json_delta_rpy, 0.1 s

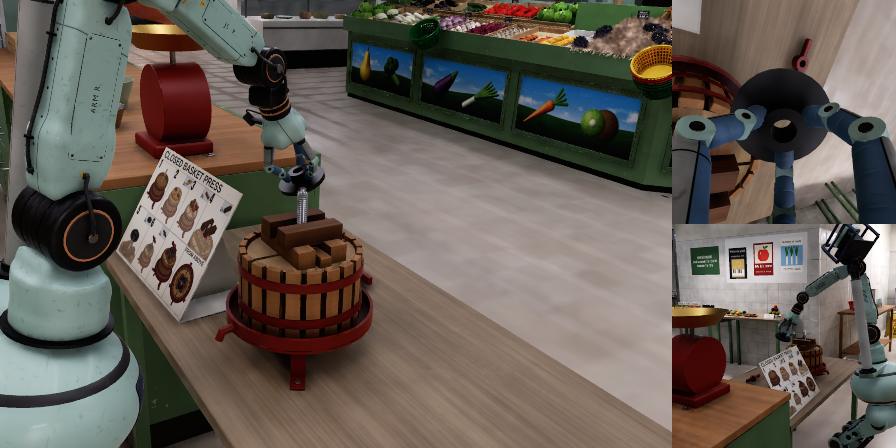R 424 200 314, 41 21 -89, 91 -11 40, 33, tips 0 -25 146, 21 13 146, -21 12 146. Base. Camera -83 -974 701, 42 83 -37, 90 -44 4

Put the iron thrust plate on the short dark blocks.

{"arm": {"position": {"x": -5.5, "y": -17.5, "z": 18.6}, "rotation": {"roll": 1.2, "pitch": 3.0, "yaw": -2.7}, "grip": 0.13}}
